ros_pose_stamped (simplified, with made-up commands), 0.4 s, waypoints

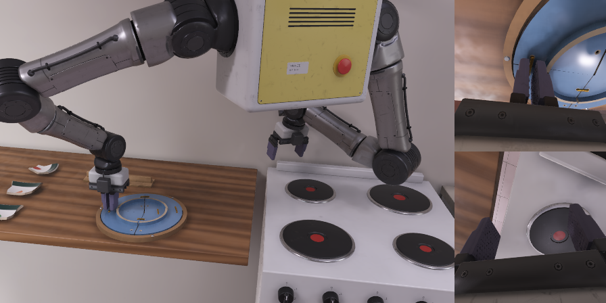R 293 -194 114, 21 3 -98, 1 -100 -3, 94. L 278 365 37, 0 -1 -100, -53 -85 1, 8. Base. Camera -875 561 678, 84 -39 -38, -41 -91 5
right_pose: {position: {x: 0.2925, y: -0.1944, z: 0.1144}, orientation: {x: -0.994, y: -0.002, z: -0.107, w: 0.014}}
right_gripper: {position: 0.0940}
left_pose: {position: {x: 0.2781, y: 0.3647, z: 0.0366}, orientation: {x: 0.961, y: -0.277, z: 0.000, w: 0.004}}
left_gripper: {position: 0.0076}
base: {forward: 0.0000, left: 0.0000, turn_left: 0.000}

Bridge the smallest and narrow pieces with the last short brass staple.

right_pose: {position: {x: 0.2926, y: -0.1943, z: 0.1144}, orientation: {x: -0.994, y: -0.002, z: -0.107, w: 0.014}}
left_pose: {position: {x: 0.3847, y: 0.3453, z: 0.0649}, orientation: {x: 0.963, y: -0.268, z: 0.000, w: 0.004}}
left_gripper: {position: 0.0196}
base: {forward: -0.0001, left: -0.0001, turn_left: 0.000}
